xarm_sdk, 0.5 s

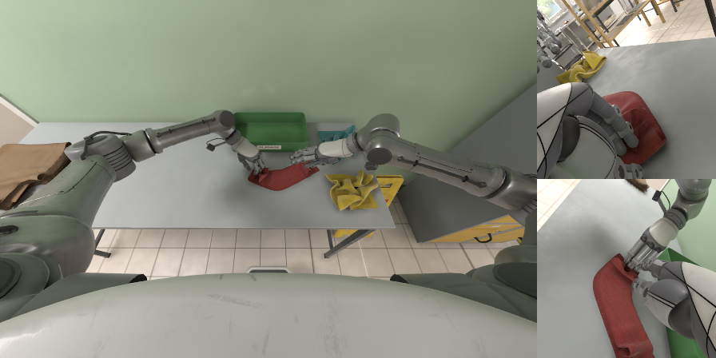R 502 -191 918, 0 0 -100, 31 95 0, 39, tips 30 105 101, 29 155 105, 5 165 110, -19 157 106. L 574 69 826, -4 -9 -99, 44 89 -10, 19, tips 16 -33 134, 25 -68 135, 6 -68 135, -11 -69 131. Base. Head 0 57. Camera 125 -1 1454, 54 0 -84, 0 -100 0
right.set_servo_cartesian([502.4, -191.4, 917.9, 179.8, -0.2, 162.0])
right.set_gripper_position(322)
right.move_thumb(30.4, 104.7, 101.1)
right.move_index(28.6, 154.8, 104.7)
right.move_middle(4.7, 165.3, 110.3)
right.move_ring(-18.9, 156.7, 105.6)
left.set_servo_cartesian([574.2, 69.2, 826.0, -174.2, 0.1, 153.9])
left.set_gripper_position(154)
left.move_thumb(15.6, -32.9, 134.3)
left.move_index(24.8, -67.8, 135.2)
left.move_middle(6.4, -68.0, 135.0)
left.move_ring(-11.3, -69.1, 131.1)
base.move(0.0, 0.0, 0.0)
head.move(0.0, 57.2)

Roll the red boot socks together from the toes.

right.set_servo_cartesian([502.5, -191.5, 917.9, 179.8, -0.2, 162.0])
right.move_thumb(30.2, 103.8, 101.8)
right.move_index(28.5, 154.9, 104.6)
right.move_middle(4.8, 165.4, 110.2)
right.move_ring(-18.9, 156.7, 105.7)
left.set_servo_cartesian([574.2, 69.3, 822.7, -174.2, 0.1, 153.9])
left.set_gripper_position(159)
left.move_thumb(15.4, -32.8, 134.3)
left.move_index(24.7, -69.8, 136.1)
left.move_middle(6.3, -68.2, 135.1)
head.move(0.1, 57.2)
